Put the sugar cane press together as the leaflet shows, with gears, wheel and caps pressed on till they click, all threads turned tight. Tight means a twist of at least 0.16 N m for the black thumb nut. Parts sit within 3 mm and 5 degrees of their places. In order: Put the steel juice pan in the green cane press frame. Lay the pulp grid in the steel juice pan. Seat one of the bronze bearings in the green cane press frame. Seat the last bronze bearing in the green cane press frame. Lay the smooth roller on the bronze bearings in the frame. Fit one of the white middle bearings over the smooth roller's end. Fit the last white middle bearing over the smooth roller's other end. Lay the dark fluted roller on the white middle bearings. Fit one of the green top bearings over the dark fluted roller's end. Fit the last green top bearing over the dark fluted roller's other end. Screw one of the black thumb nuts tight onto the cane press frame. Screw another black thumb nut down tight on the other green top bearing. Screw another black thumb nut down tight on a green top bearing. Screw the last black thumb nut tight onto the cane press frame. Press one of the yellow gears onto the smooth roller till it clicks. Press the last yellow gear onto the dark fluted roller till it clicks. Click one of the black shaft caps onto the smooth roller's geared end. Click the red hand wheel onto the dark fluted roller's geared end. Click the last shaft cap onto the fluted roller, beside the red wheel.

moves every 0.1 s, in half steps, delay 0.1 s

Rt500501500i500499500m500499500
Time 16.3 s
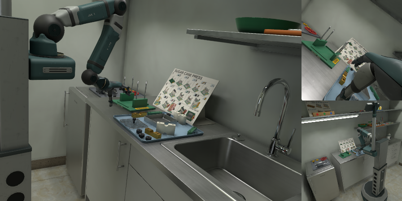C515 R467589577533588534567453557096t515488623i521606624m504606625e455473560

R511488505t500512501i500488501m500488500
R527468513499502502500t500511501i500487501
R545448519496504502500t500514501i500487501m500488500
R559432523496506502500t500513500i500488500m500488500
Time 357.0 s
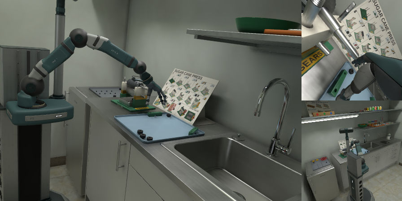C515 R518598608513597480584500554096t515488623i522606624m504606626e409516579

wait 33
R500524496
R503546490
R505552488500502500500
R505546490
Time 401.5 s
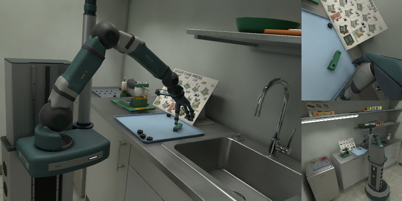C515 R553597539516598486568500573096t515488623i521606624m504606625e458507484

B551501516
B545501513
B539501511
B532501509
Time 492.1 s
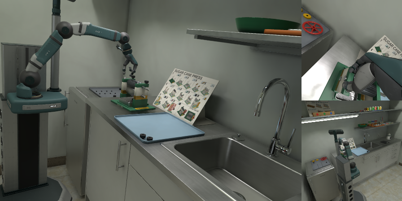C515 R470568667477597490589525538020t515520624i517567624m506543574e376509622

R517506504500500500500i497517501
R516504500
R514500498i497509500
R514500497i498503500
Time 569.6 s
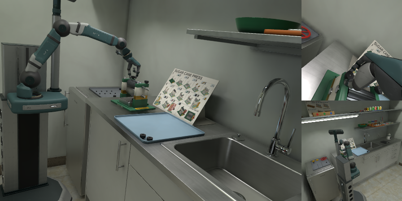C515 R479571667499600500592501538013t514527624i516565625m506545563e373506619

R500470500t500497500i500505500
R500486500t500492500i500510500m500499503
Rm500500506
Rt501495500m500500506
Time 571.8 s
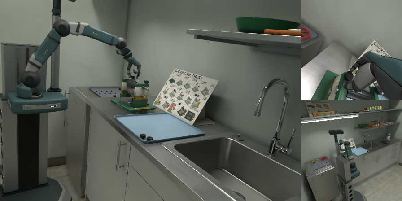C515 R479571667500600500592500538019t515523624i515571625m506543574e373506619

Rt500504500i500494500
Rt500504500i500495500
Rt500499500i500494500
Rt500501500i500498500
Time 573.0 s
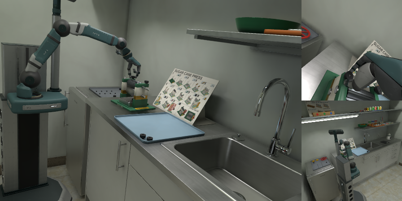C515 R479571667500600500592500538012t515527624i515564625m507544569e373506619

Rm500500497
Rm500500497
hold
Rm500501497
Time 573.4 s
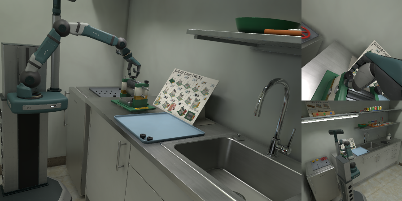C515 R479571667500600500592500538012t515527624i515564625m507544565e373506619

hold
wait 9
Rt501508498i502492498m500500501
Rt500496500i500504500m500500502
Rt498495500i502505500m500500503
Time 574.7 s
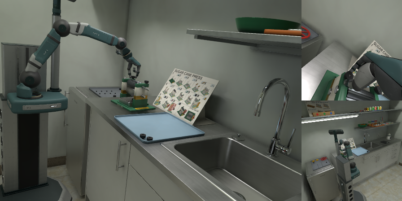C515 R479571667500600500592500538013t515527624i515564625m507545563e373506619

Rt493497500i507503500m500500503
Rt487502500i512498500
Rt485507500i514493500m500500502
Rt489509500i509492500
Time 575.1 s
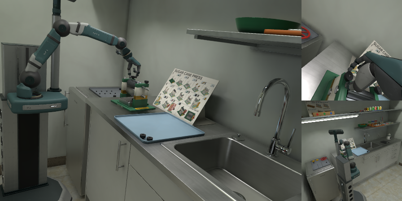C515 R479571667500600500592500538016t505524624i525567625m507544567e373506619

Rt499511500i502490499m500500502
Rt508514499i494486497
Rt513516498i491484495
Rt514509499i493488495
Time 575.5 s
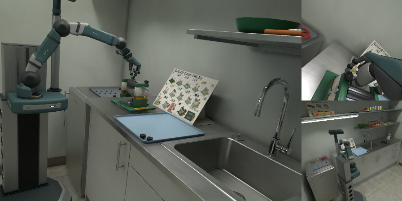C515 R479571667500600500592500538002t500534624i530557625m507544568e373506619

Rm500500501
Rt515509499i494488495
Rt514510498i493489495
Rt516510497
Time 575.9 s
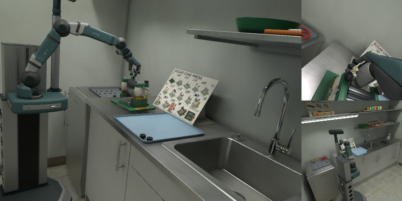C515 R479571668500600500592500538002t500534624i528558625m507544569e372506619

Ri493488494
Rt517511497
hold
Rt517512497i497488495
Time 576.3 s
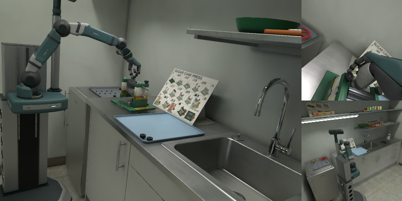C515 R479571668500600500592500538004t501533622i521560625m507544569e373507620

Rt509494501i498504500
Rt508491502i500507501
Rt507491502i501507500
Rt502496501i504503500
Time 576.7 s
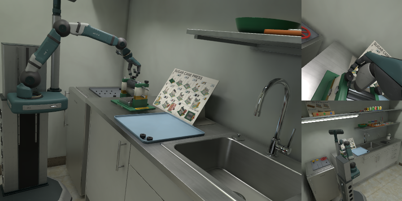C515 R479571668500600500592500538013t506526623i520565625m507544569e373506620

Rt494501500i508499500
Rt490505500i510495500
Rt491507500i509494500
Rt497508500i502492499
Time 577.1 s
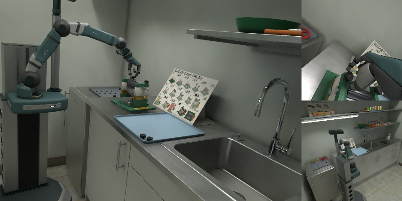C515 R479571667500600500592500538013t500527624i529564625m507544569e372506619

Rt506512500i496488498
Rt512515498i491484495
Rt514510499i492488496
hold
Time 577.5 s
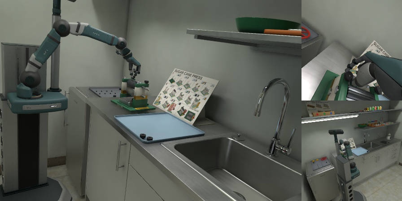C515 R479571667500600500592500538001t501535624i529557625m507544569e373506619

Rt514509499
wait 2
Rt515510498i494488495
Rt516510498
hold
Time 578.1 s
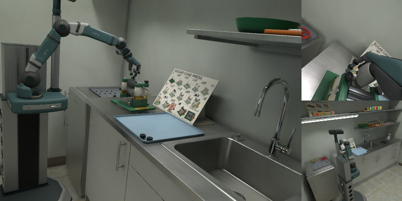C515 R479571668500600500592500538003t500534623i526559625m507544569e372506620

Rt516511498i496488495
R498498496t512513497i497487494
Rt509506499i498493497
Rt505496501i501502499
Rt504492502i503506500
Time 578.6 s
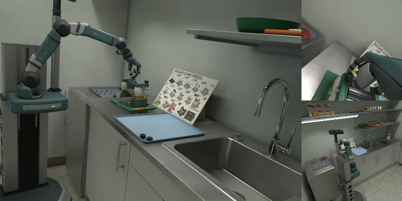C515 R479571668500600500592500538004t500533622i523560625m507544569e372506620

Rt506492502i501506500
Rt508493501i497505500
Rt509495500i493504500
R502500498t509497500i492502500
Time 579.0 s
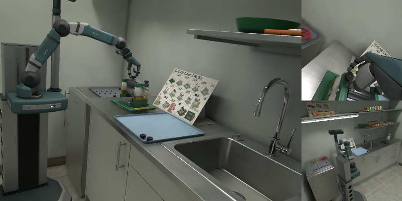C515 R479571668500600500592500538016t507524624i523567625m507544569e372506620

Rt499501500i501500500
Rt502501500i498501500m500499504
Rt503501500i497502500m499499505
Rt504503500
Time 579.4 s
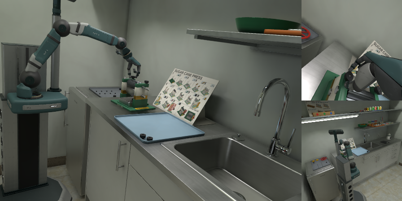C515 R479571667500600500592500538017t511524624i519568625m507544572e372506619

Rt503505500i498498500
Rt501505500
Rt501499500
Ri499497500
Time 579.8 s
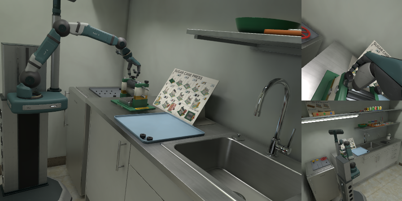C515 R479571667500600500592500538015t515526624i516568625m506543574e372506619

Ri499497501
Ri499497500
Ri500495500
hold
Rt500506499i501494498m500500499
Rt501512498i502489497m500500497
Rt502517496i503484495
Rm500500497
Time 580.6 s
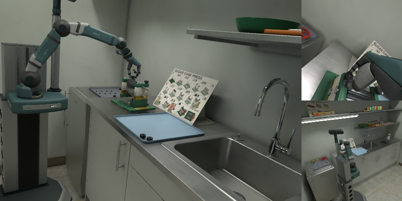C515 R479571667500600500592500538013t515526624i515564625m506543572e373506619

Ri502484495m500500497
Rt502515496m500500497
Rm500500497
Rm500500497
hold
Rm500500497
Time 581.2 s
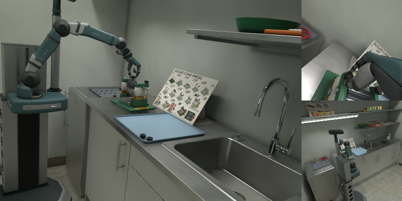C515 R479571667500600500592500538012t514527624i515563625m506544567e373506619

hold
Rm500500497
hold
hold
Rt503515496m500501499
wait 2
Rt501513497i502488496m500500501
Rt500499500i500501500m500499502
Rt499495500i501505500m500499503
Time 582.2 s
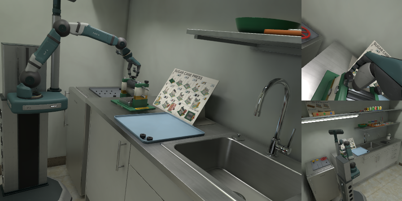C515 R479571667500600500592500538013t514526624i515564625m506544563e373506619

Rt495496500i505503500m500500503
Rt489500500i511499500m500500503
Rt485506500i514494500
Rt487508500i512493500m500500502
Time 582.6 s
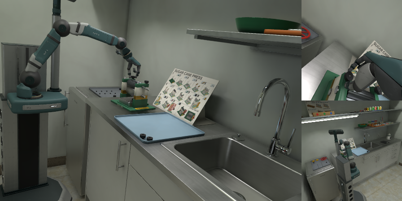C515 R479571667500600500592500538017t507523624i523566626m506544567e373506619

Rt496510500i505491499
Rt506513499i496488497
Rt512516498i491484495m500500501
Rt514510499i492488496
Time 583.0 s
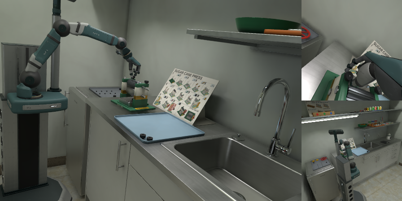C515 R479571667500600500592500538002t500534624i530557625m506544568e373506619

Rm500500501
Rt514509499
Rt515509498i494488495
Rt516510498i494488495
Rt516511497i493488494
Rt517511497
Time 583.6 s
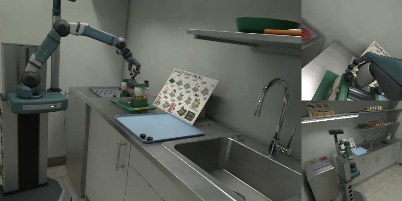C515 R479571668500600500592500538003t500533623i526557625m506544569e372506620

Rt518512497i494489494m500500501
Ri496488495
Rt510496502i497504500
Rt508493502i500506501
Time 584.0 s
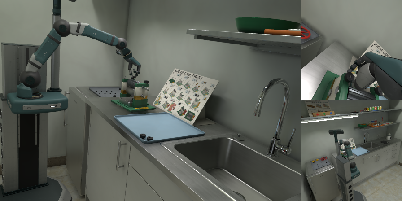C515 R479571668500600500592500539005t501532622i520560625m506544570e373506620

Rt508491502i501507501
Rt502495501i503503500
Rt495500500i507500500
Rt490505500i509496500
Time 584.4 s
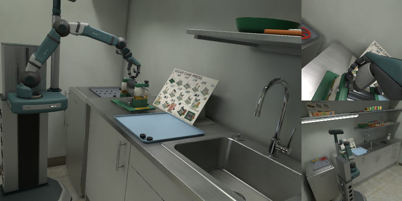C515 R479571668500600500592500538017t508524624i521567626m506544570e372506620

Rt490507500i509494500
Rt495508500i505493499
Rt504511500i498489498
Rt511515499i492485496
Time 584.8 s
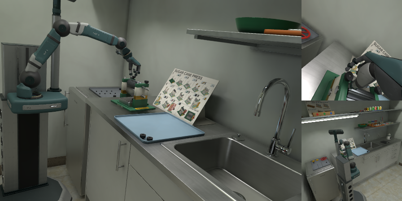C515 R479571667500600500592500538008t497529625i531561626m506544570e372506619

Rt513515498i491484495
Rt514509499i493488496
Ri494489495
Rt515508499
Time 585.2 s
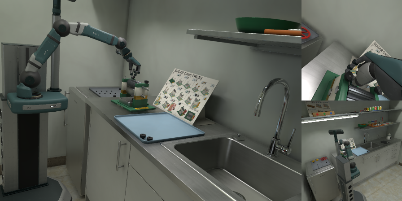C515 R479571668500600500592500538001t500534624i528557626m506544570e372506620

Ri494489495
Rt515510498i494489495
Rt516510498
Ri495489495
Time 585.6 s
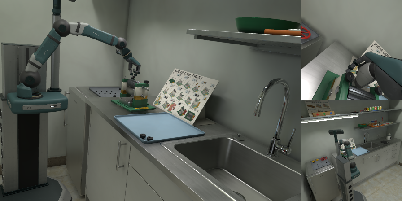C515 R479571668500600500592500538003t499533623i525557625m506544570e372506620

Rt517511498i495489495
hold
Rt512509498i497492496
Rt508500501i500501499
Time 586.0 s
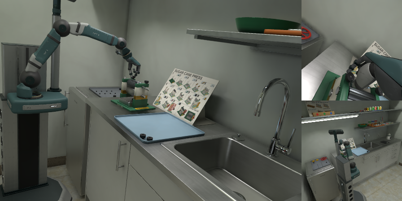C515 R479571668500600500592500539005t499531623i523559625m506544570e372506620

Rt505493501i502507500
Rt506493502i501507501
Rt508493501i498505500
Rt508496500i494504500
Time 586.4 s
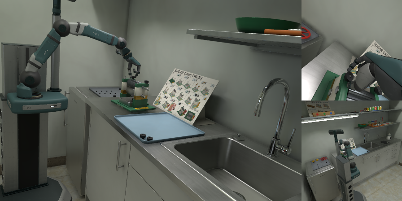C515 R479571668500600500592500538014t504526624i524565625m506544570e372506620

Rt509497500i492502500
Rt499500500i501500500
Rt501501500i499501500m500500502
Rt503501500i497502500m500500504
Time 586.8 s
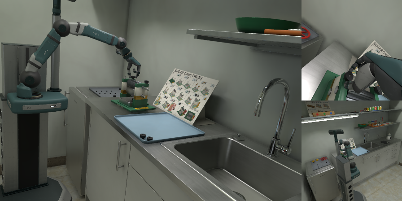C515 R479571667500600500592500538018t510523624i519568625m506544570e373506619

Ri496503500
Rt504497500i497504500
Rm500500501
hold
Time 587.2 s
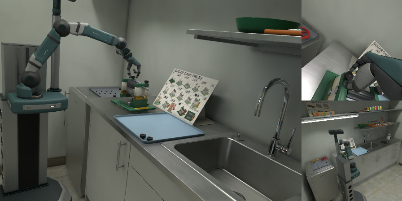C515 R479571667500600500592500538020t515522624i515571625m506544574e373506619

Ri500501500
R502488496
R504464485500504500500
R512452464500508500500
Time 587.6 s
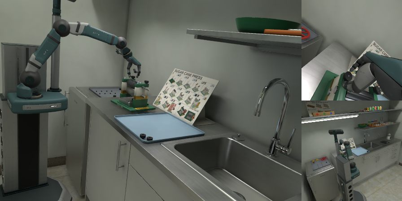C515 R479569667500600500593500538023t515521624i515573625m506544574e372506619

R525464433500512500500
R531482414500516500500
R529492416500516500500
R521494431500512500500
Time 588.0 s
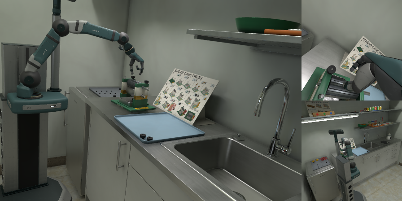C515 R484563653500600500596500528023t515521624i515573625m506544574e373506616

R514496448500510500500
R510498463
hold
R501500494
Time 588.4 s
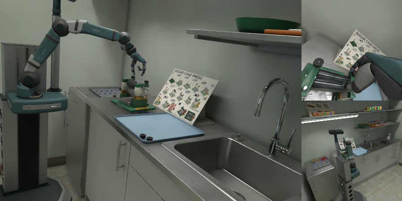C515 R487562643500600500597500523023t515521624i515573625m506544574e374506613

R500500498500500500500
hold
hold
hold
B503500497
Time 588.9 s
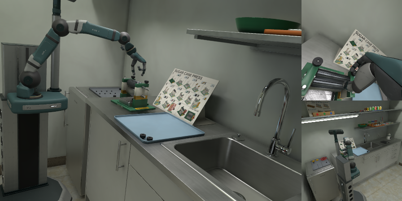C515 R487562643500600500597500522023t515521624i515573625m506544574e374506613

B512500487
B526499473
R503502492 B541499460
B552498450
